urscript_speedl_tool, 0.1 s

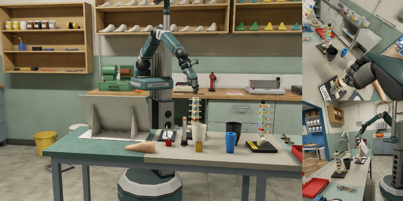R 265 248 1702, 20 97 12, 15 9 -99, 15, tips 14 29 124, 21 61 125, 4 58 125. Base. Camera 546, 0 18 98, 100 0 0

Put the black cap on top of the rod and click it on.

speedl(in_tool([0.002, -0.004, 0.045, -0.01, 0.01, -0.05]), a=5)
rq_move(255)
set_thumb([0.000, 0.000, 0.000])
set_index([0.000, 0.000, 0.000])
set_middle([0.000, 0.000, 0.000])
set_base([0.000, 0.000, 0.00])
